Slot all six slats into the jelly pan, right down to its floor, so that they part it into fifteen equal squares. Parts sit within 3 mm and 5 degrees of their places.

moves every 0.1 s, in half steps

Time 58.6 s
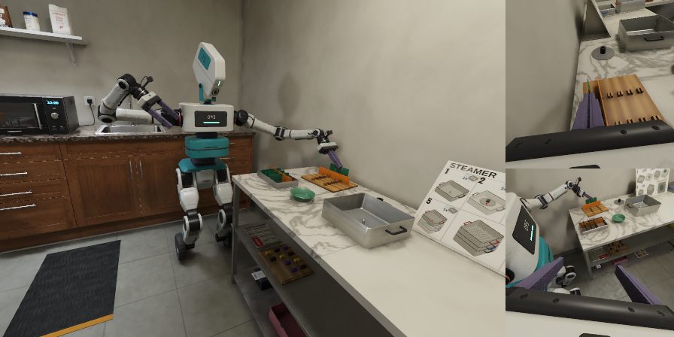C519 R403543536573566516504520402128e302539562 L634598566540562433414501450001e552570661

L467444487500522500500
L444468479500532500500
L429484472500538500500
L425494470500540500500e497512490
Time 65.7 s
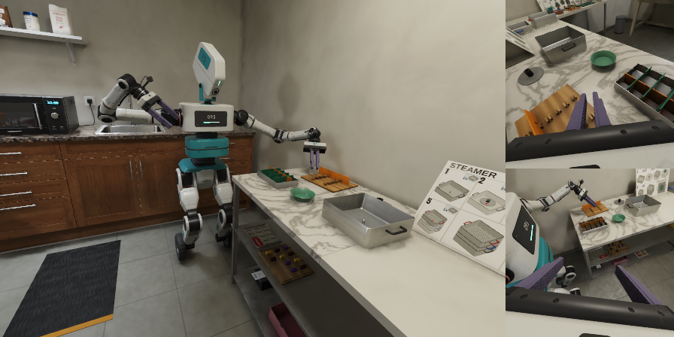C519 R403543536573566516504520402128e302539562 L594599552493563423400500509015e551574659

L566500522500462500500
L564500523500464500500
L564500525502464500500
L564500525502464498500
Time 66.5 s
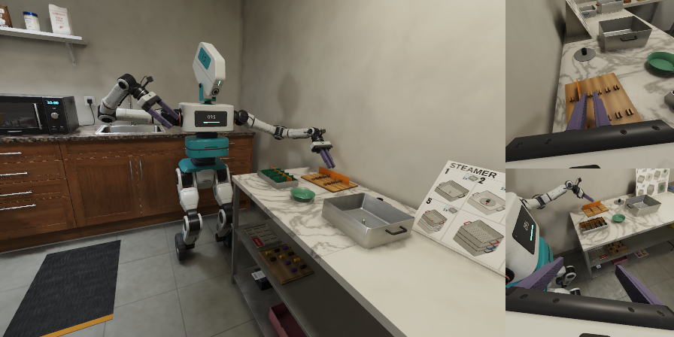C519 R403543536573566516504520402128e302539562 L621599563533563430410500457015e551570667

L540500517502476498500
L529498512500482500500
L515500507
hold
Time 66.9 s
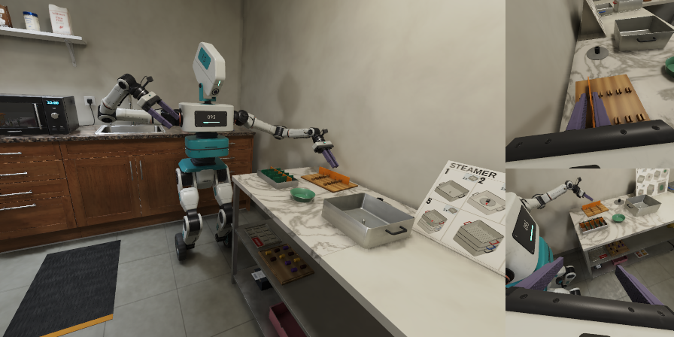C519 R403543536573566516504520402128e302539562 L626599565541563434415500448015e551569666

L500500500
hold
L500504500
L500518500
L502530498
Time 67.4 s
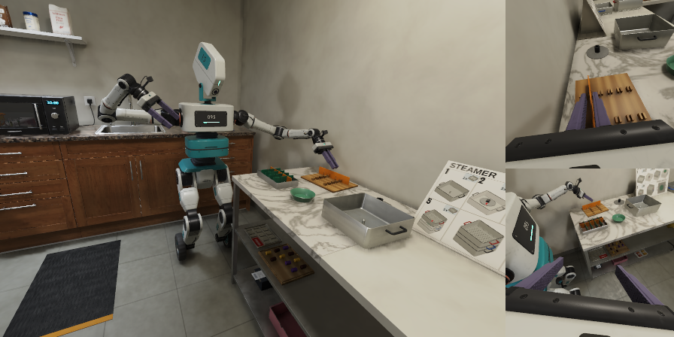C519 R403543536573566516504520402128e302539562 L627602565541563434415500448015e551570666

L502534498
L500532500
L500528500
L500520500
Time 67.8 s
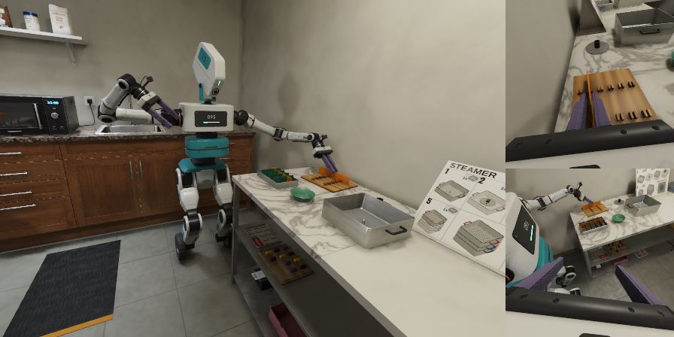C519 R403543536573566516504520402128e302539562 L627608565541563434415500448015e550572666

L500512500
Le498508496
hold
L500500500502500500484
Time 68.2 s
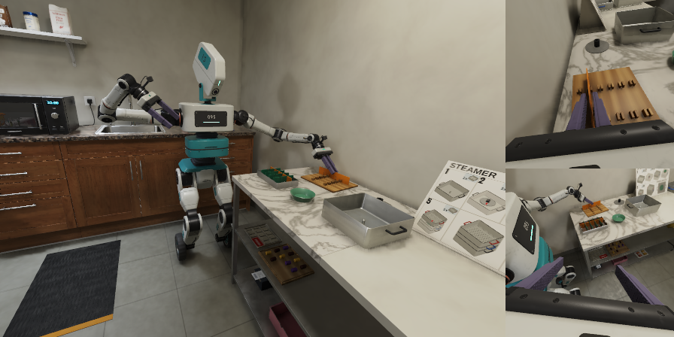C519 R403543536573566516504520402128e302539562 L627609565541563434415501448015e550574665

L500500500
hold
hold
hold
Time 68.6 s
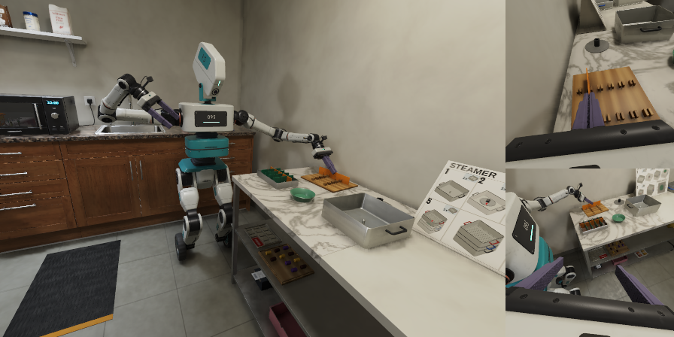C519 R403543536573566516504520402128e302539562 L627609565541563434415501448002e550573665

hold
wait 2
L500480500
L496458500
L472448496
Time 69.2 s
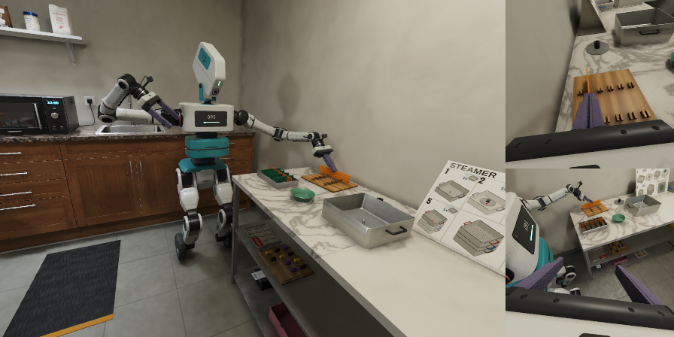C519 R403543536573566516503520402128e302539562 L626605565541563434415501448001e551572666

L443454491500502500500
L416470485
L400486483498504502500
L394494481498504502500e493490531
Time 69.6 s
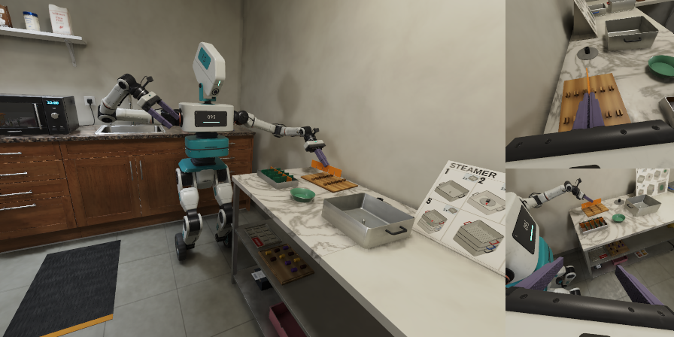C519 R403543536573566516504520402128e302539562 L610598562540563434414501449001e550566674

L394496481500504502500
L394498481500504502500
L394498481500504500500
L392500483500504500500
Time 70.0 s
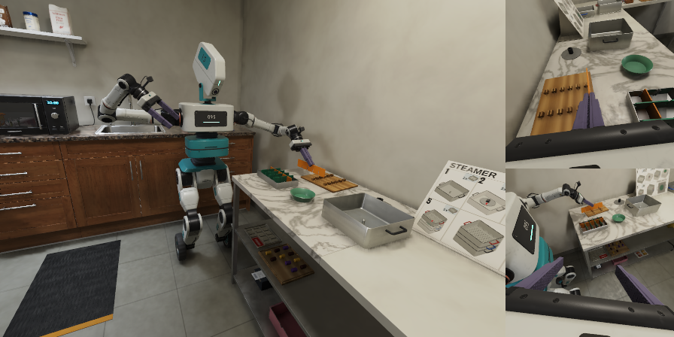C519 R403543536573566516504520402128e302539562 L586597558539563433413501451001e549567676

L394498481500504502500
L394498481500504502500
L394498481
L394498481500504500500
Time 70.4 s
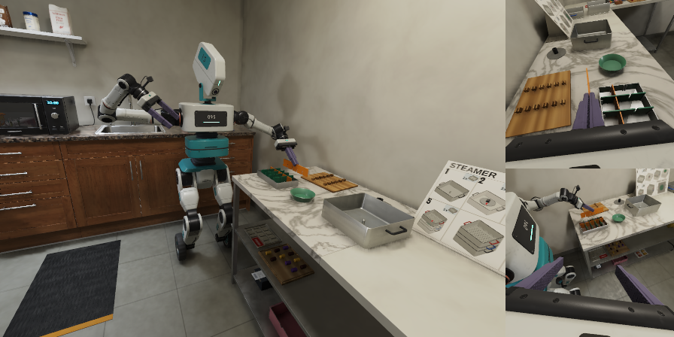C519 R403543536573566516504520402128e302539562 L563596554537563432412501453001e548574672

L396498481
L404498484500504500500
L414498485
L433500488500502502500
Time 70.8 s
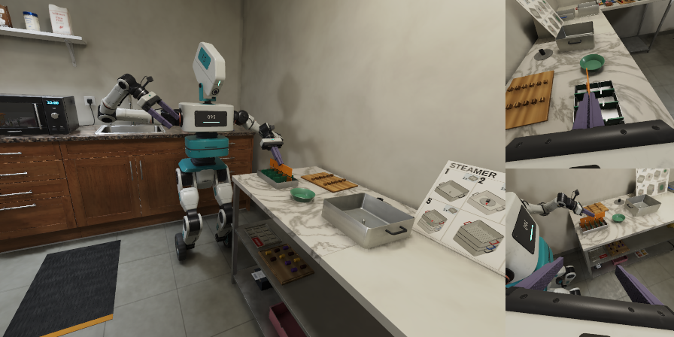C519 R403543536573566516503520402128e302539562 L542596551536563431411501455001e546584660

L451500492500502502500
L474500496
hold
hold
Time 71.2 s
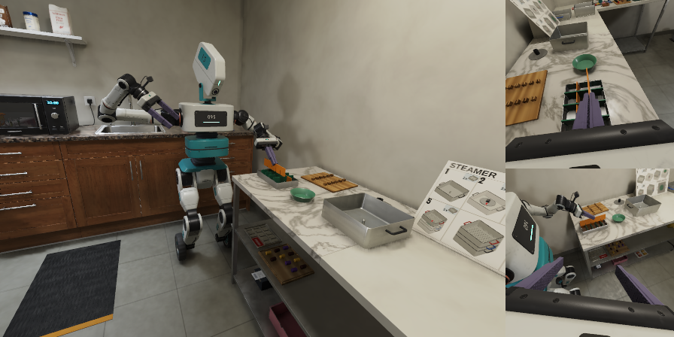C519 R403543536573566516504520402128e302539562 L535596549535563431411500455001e544587655

hold
L502510498
L502520498
L502524498
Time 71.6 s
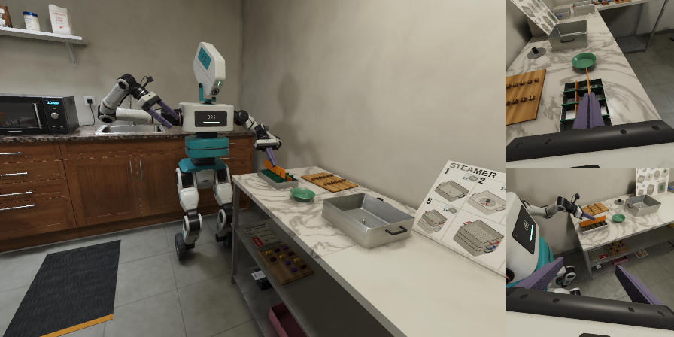C519 R403543536573566516504520402128e302539562 L535598549534564431410500456001e544588656

L502524500
L500524500
L500524500
L500524500
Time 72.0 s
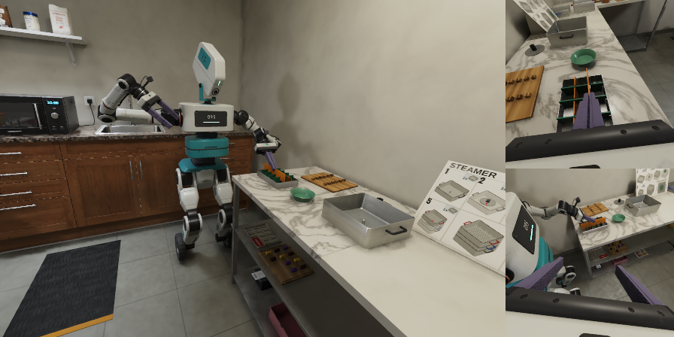C519 R403543536573566516504520402128e302539562 L536604549535563431410500455001e542589658

L500526500
L500526500
L500524500
L500520500
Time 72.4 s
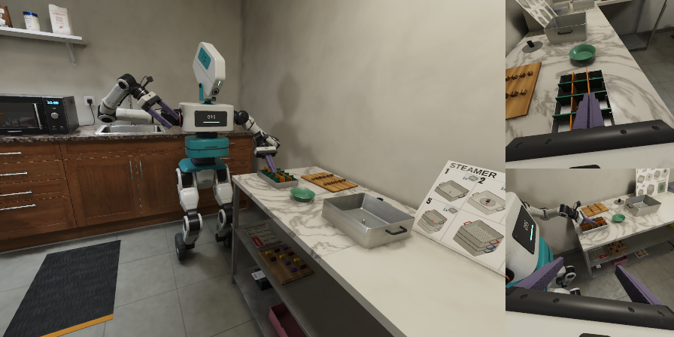C519 R403543536573566516504520402128e302539562 L536609549535563431410500455001e541590661

L500516500
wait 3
L500504500500500500514
hold
hold
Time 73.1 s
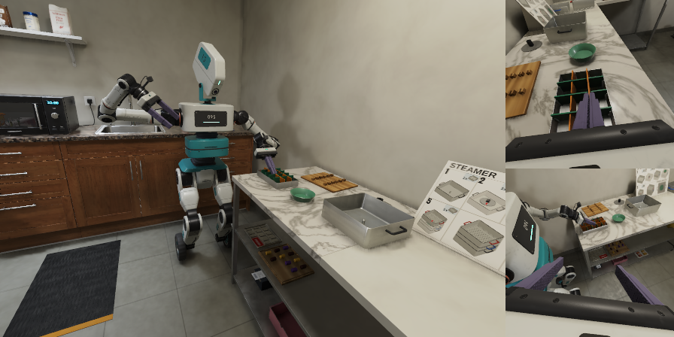C519 R403543536573566516504520402128e302539562 L536610549535563431410500455001e541591661

hold
L500502500
hold
hold
hold
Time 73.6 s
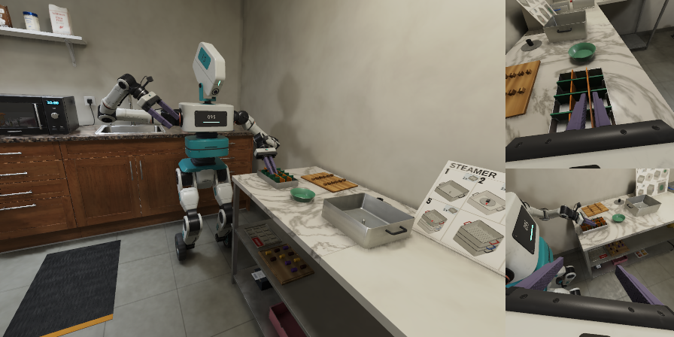C519 R403543536573566516503520402128e302539562 L536611549535563431410500455015e540591662

L500484500
L500464500
L500446500
L500434500500500500540
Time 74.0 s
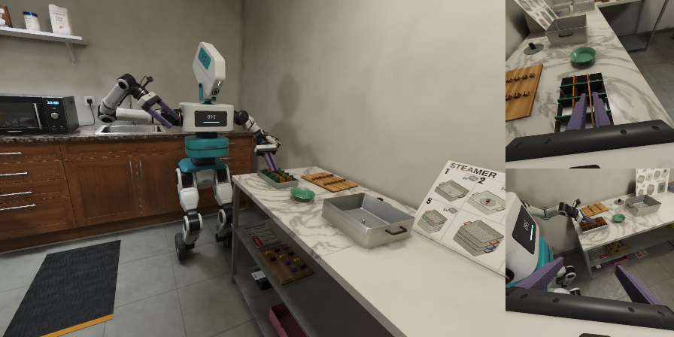C519 R403543536573566516504520402128e302539562 L536604549535563431410500455015e542589659

L500424500500500500540
L500420500500500500540
L500424500500500500540
L500432500500500500525
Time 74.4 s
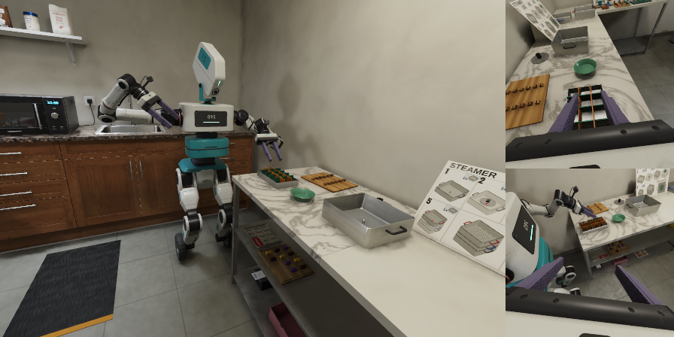C519 R403543536573566516504520402128e302539562 L536587549535563431410500455055e546585650

L500446498
L500462498
L500480500
hold
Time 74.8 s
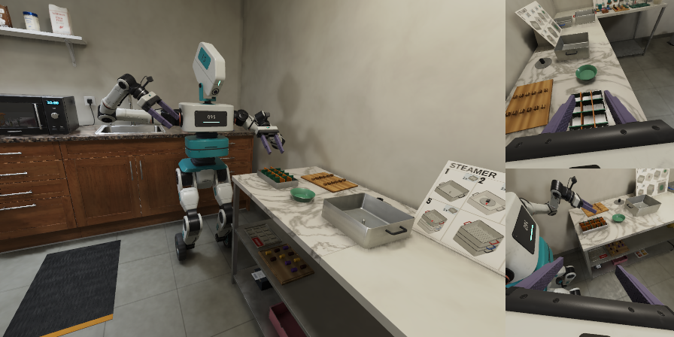C519 R403543536573566516504520402128e302539562 L536578549535563431410500456070e547582644

hold
hold
hold
hold
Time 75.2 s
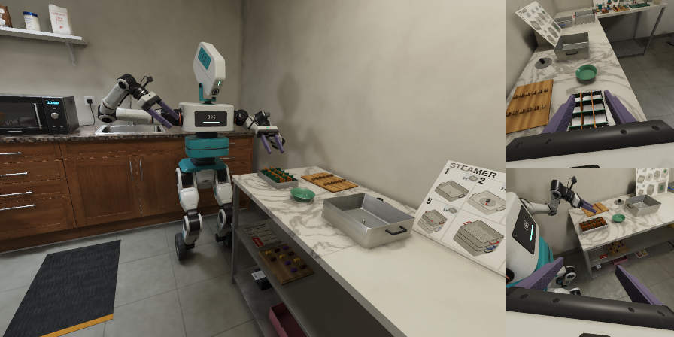C519 R403543536573566516504520402128e302539562 L536578549535563431410500456070e547582644

hold
hold
hold
hold
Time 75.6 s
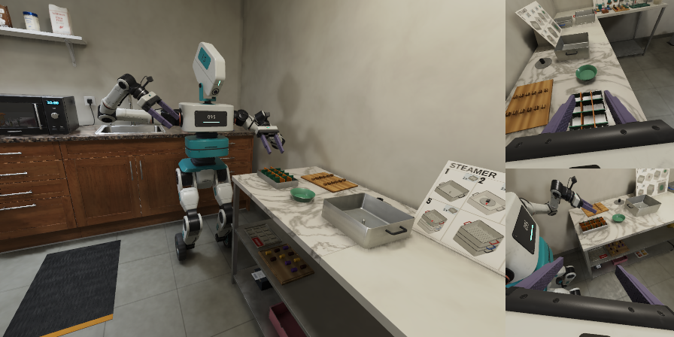C519 R403543536573566516504520402128e302539562 L536578549535563431410500456070e547582644

done
